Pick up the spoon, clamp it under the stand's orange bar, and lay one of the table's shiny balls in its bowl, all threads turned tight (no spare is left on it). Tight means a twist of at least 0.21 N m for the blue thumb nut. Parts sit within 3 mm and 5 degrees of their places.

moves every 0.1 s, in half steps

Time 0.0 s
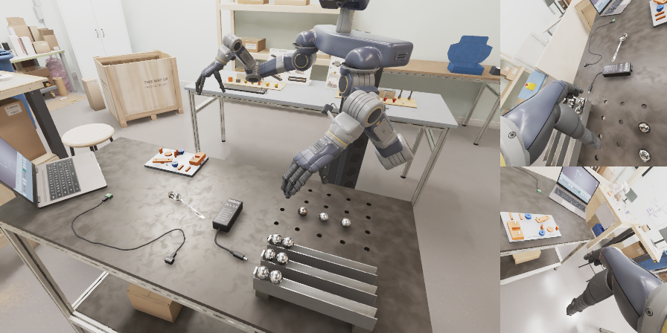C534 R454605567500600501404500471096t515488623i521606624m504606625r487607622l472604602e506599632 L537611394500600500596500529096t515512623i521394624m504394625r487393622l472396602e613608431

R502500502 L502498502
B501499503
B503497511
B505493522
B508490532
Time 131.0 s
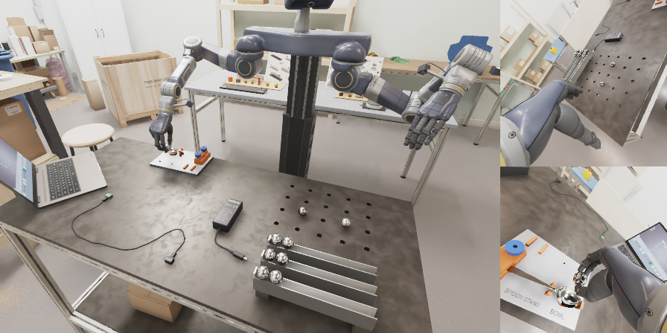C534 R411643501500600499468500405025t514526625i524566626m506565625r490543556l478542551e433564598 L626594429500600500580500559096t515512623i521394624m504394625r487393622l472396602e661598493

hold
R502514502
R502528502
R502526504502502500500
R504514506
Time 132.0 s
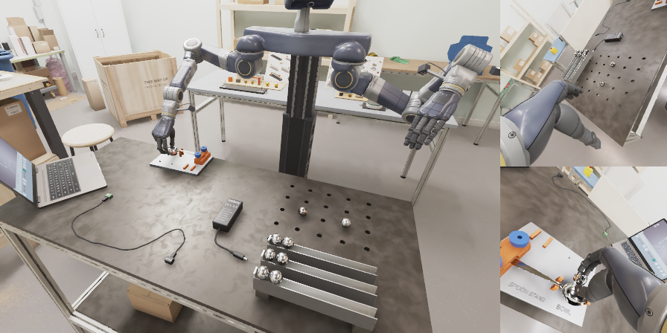C534 R412649504500600500467500406025t514526625i524566626m506565625r490543556l478542551e433566599 L626594429500600500580500559096t515512623i521394624m504394625r487393622l472396602e661598493

R500486504e502488502
R503486508e504490504
R507488516e509490515
R509494523e511496519
R509500523t502514496e511500521
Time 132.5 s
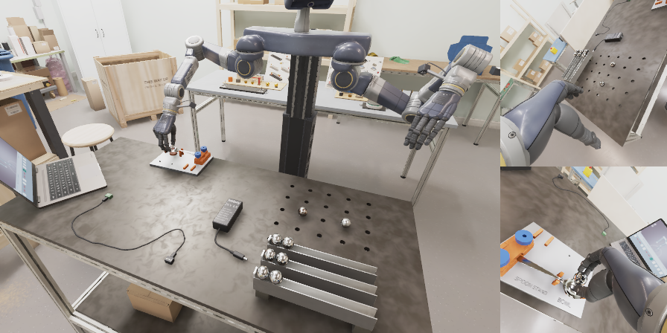C534 R413646507500600500467500406025t514526625i524566626m506565625r490543556l478542551e435563602 L626594429500600500581500559096t515512623i521394624m504394625r487393622l472396602e661598493

R507508518e507504514
R505512514e504504506
R501510508e500504500
R500506504
hold
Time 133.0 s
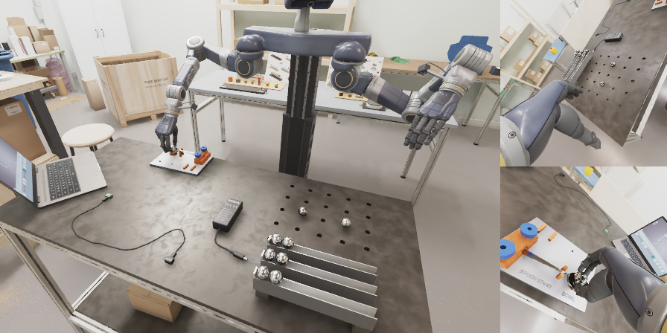C534 R414649510500600500467500406025t514526624i524566626m506565625r490543556l478542551e436564604 L626594429500600500580500559096t515512623i521394624m504394625r487393622l472396602e661598493

hold
R502498502
hold
hold
Rt501511497i499494498m500496498
Rt500504499i500498499m500498499
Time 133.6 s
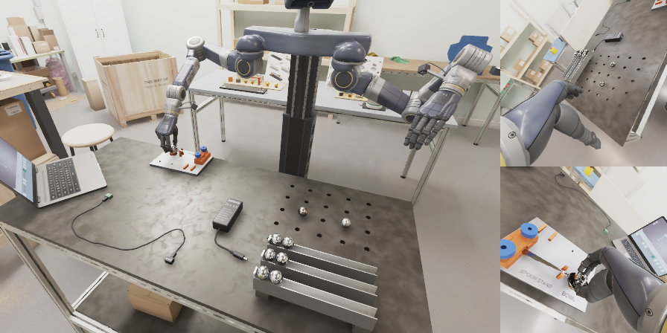C534 R414649510500600500467500406025t514526624i524566625m506565625r490543556l478542551e436564604 L626594429500600500580500559096t515512623i521394624m504394625r487393622l472396602e661598493

Rt500499500i500501500m500501500
Rt500498500i500502500m500502500
Rt500497500i500503500m500503500
Rt500496500i500505500m500504500
Rt501495500i500506500m500507500r500500503l501498502
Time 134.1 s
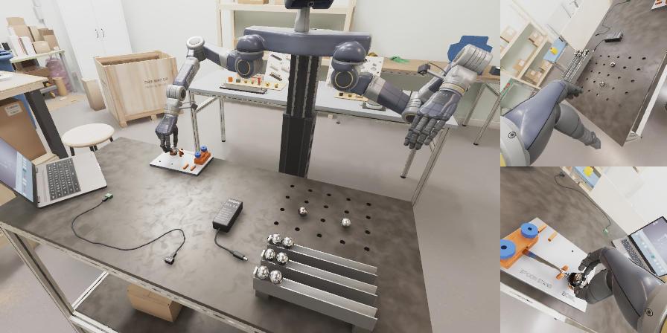C534 R414649510500600500467500406034t514522624i524571625m506569625r490543556l478542551e436564604 L626594429500600500580500559096t515512623i521394624m504394625r487393622l472396602e661598493

Rt501497500r500499503l500499503
Rr500498507l501498506
Rr500499505
R500496502l500500502
R502478502r500500502l500500502
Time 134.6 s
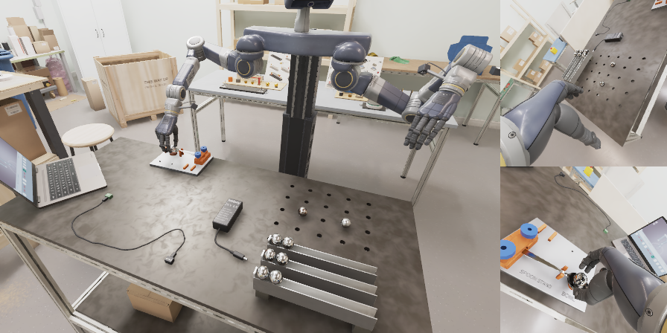C534 R414648510500600500467501406040t515519624i524574625m506574625r490541563l478540557e436564604 L626594429500600500580500559096t515512623i521394624m504394625r487393622l472396602e661598493

R502456502r500500502
R500442506r500500502l501499503
R499436510r500500502e517468515
R499432520e525468524
R496428530r500499501e530478532
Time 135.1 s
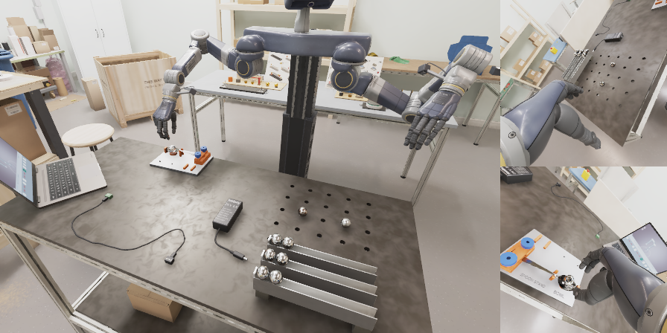C534 R414632512500600500467500406040t515519624i524574625m506574625r490541566l479539560e440557608 L626594429500600500581500559096t515512623i521394624m504394625r487393622l472396602e661598493

R496434532e530494536
R496444530e524508532
R496458524
R497472516
R497484508
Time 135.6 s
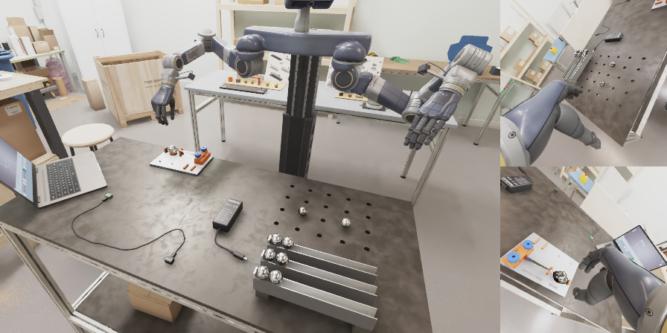C534 R413620518500600500467500406040t515519624i524574625m506574625r490540566l479539560e447557615 L626594429500600500580500559096t515512623i521394624m504394625r487393622l472396602e661598493

hold
R500498504
hold
hold
hold
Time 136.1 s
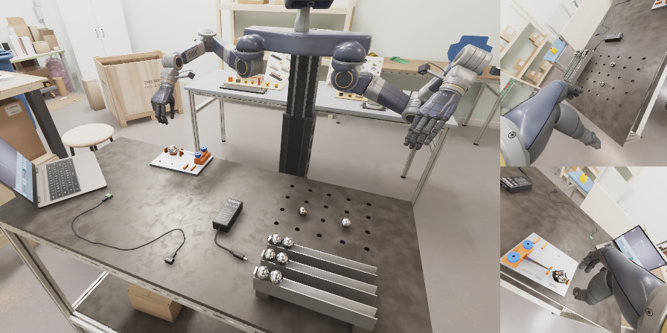C534 R413619519500600500467500406040t515519624i524574625m506574625r490540566l479539560e447556616 L626594429500600500581500559096t515512623i521394624m504394625r487393622l472396602e661598493

R503520492504500498500t500496500i500504500m501505500
R503542484510500497500t500491500i500509500m501509500
R504562476514498495500e461500453
R506576472516498495500e456504443
R506580476514500495500e459510445
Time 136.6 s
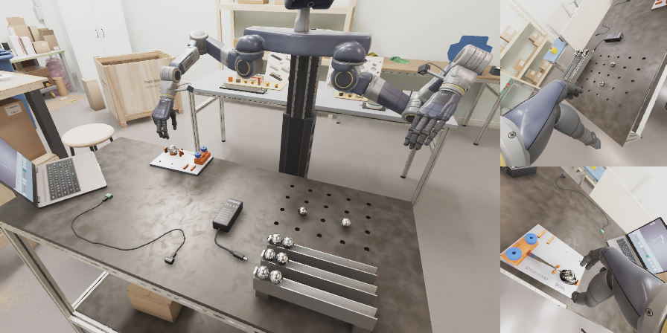C534 R414634513504599512468513406057t515511624i524583625m507583625r490540566l479539560e439557606 L626594429500600500580500559096t515512623i521394624m504394625r487393622l472396602e661598493

R505574484512500497500e467520454
R505564492508500499500e476524468
R502552496
R502536500
R500522502
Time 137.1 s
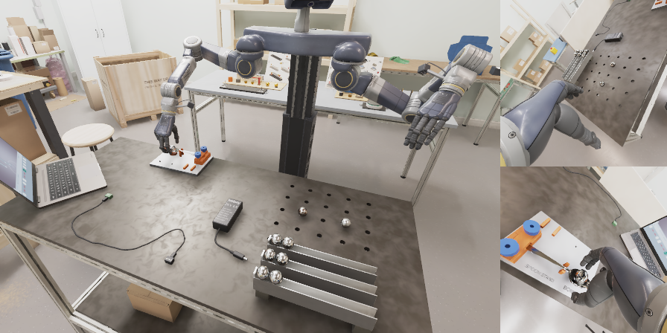C534 R414649511506598517468518407058t515510624i524583625m507583625r490540566l479539560e433563598 L626594429500600500580500559096t515512623i521394624m504394625r487393622l472396602e661598493

R500512502
R500508502
R502504502
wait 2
R500500502
hold
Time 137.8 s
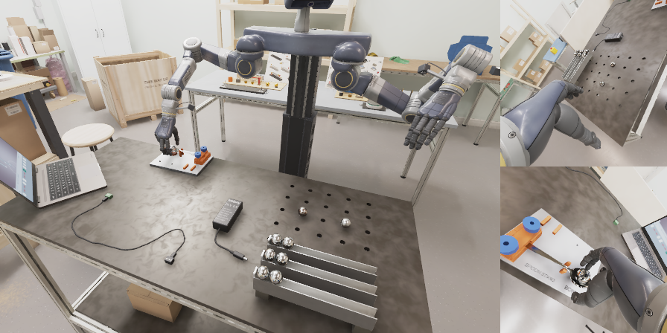C534 R414651511506598517468518407058t515510624i524583625m507583625r490540566l479539560e433565598 L626594429500600500580500559096t515512623i521394624m504394625r487393622l472396602e661598493

hold
R502498506
R501498510
R501498510
R501498508
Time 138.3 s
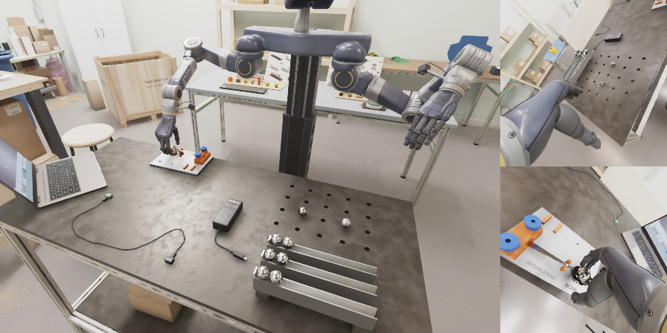C534 R415651513506598517468518407058t515510624i524583625m507583625r490540566l479539560e433565599 L626594429500600500580500559096t515512623i521394624m504394625r487393622l472396602e661598493

R502498506
R502498506
R502500506
hold
R502500504
hold
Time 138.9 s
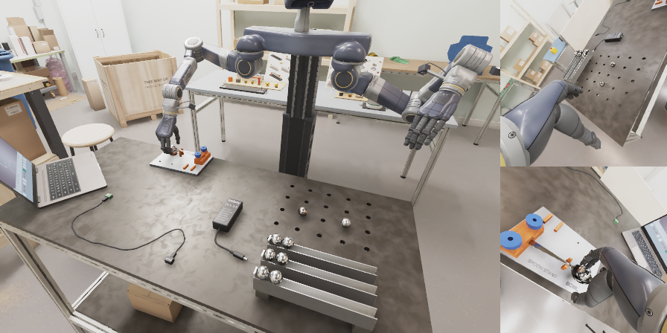C534 R415651514506598517468518407058t515510624i524584625m507583625r490540566l479539560e434565600 L626594429500600500580500559096t515512623i521394624m504394625r487393622l472396602e661598493

hold
Ri500499500
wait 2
R502498504
R502498506
Ri500498500
R502500504
hold
Rm499499501
Ri499497500
hold
R500500502i499496500m500498500
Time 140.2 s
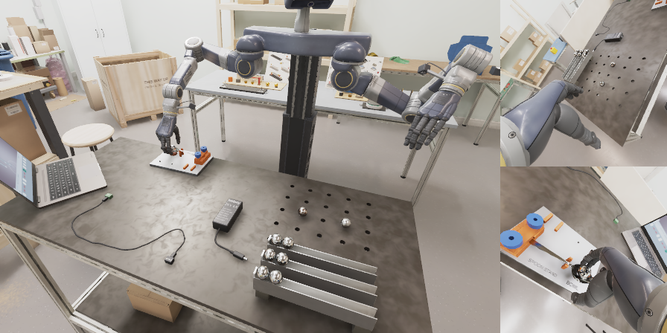C534 R415651514506598517468517407059t515510624i523585625m506584626r490540566l479539560e434565601 L626594429500600500580500559096t515512623i521394624m504394625r487393622l472396602e661598493

R500500498i500496500
R498498496
R496492494i500497500
R498474496m500500499e500480494
R500454498i500500501
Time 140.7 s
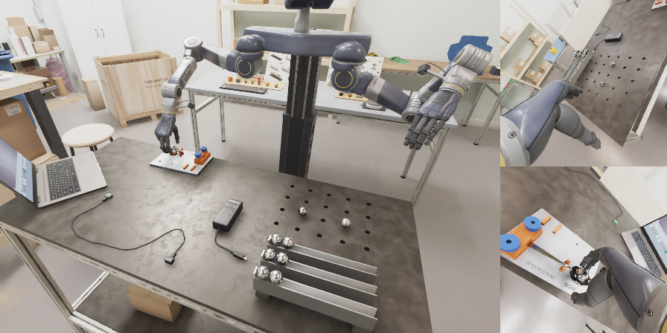C534 R414648513506598517468518407056t515510624i523581625m506582626r490540566l479539560e434563599 L626594429500600500581500559096t515512623i521394624m504394625r487393622l472396602e661598493

R500442502i500502500m500501500
R500434506496500502500
R495428516490500503500e528476538
R493424522486500505500i500501500e535480546
R492430524484500505500e537490546
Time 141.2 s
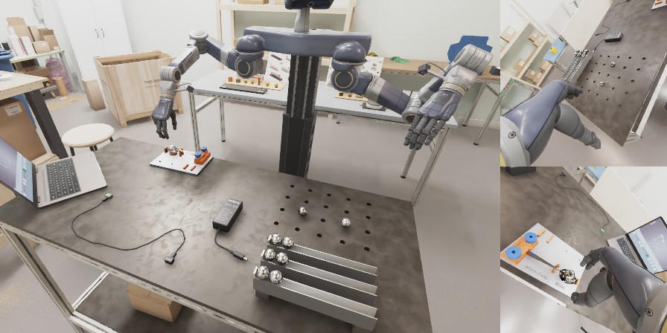C534 R413630515503599510468511406058t515510624i523583625m506583625r490540566l479539560e440556607 L626594429500600500581500559096t515512623i521394624m504394625r487393622l472396602e661598493

R493442522484500505500e533498540
R495456516488500503500e524502530
R495468512492500501500
R498484506
R500494504
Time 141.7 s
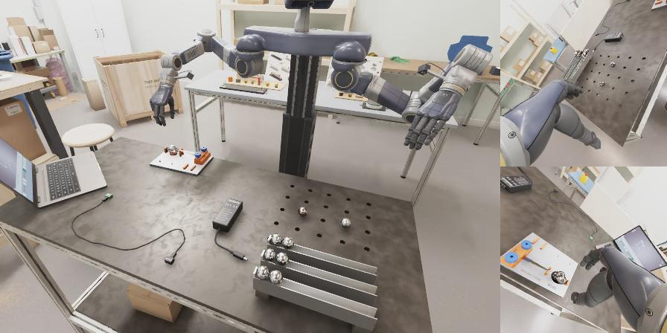C534 R412619518500600500467500405058t515510624i523583626m506583626r490540566l479539560e446556615 L626594429500600500580500559096t515512623i521394624m504394625r487393622l472396602e661598493

hold
hold
hold
hold
hold
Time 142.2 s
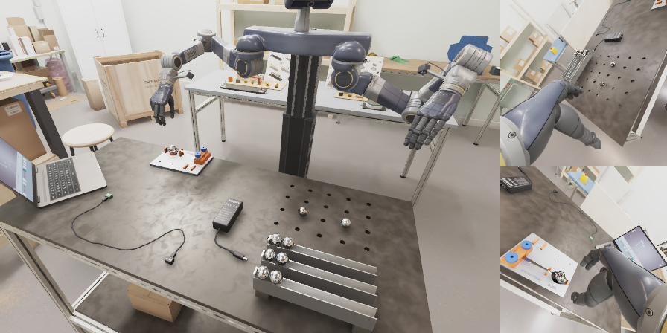C534 R412619518500600500467501405058t515510624i523583626m506583626r490540566l479539560e446556615 L626594429500600500581500559096t515512623i521394624m504394625r487393622l472396602e661598493

hold
hold
hold
hold
hold
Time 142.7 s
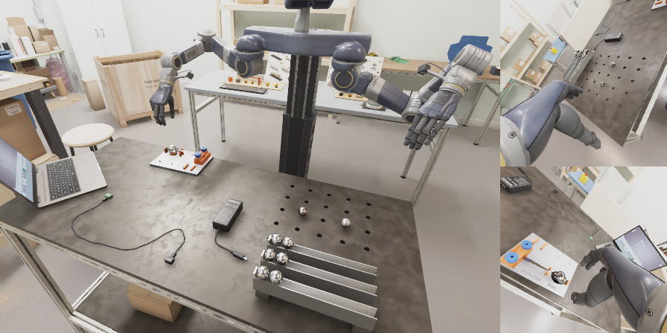C534 R412619518500600500467501405058t515510624i523583626m506583626r490540566l479539560e446556615 L626594429500600500580500559096t515512623i521394624m504394625r487393622l472396602e661598493

done
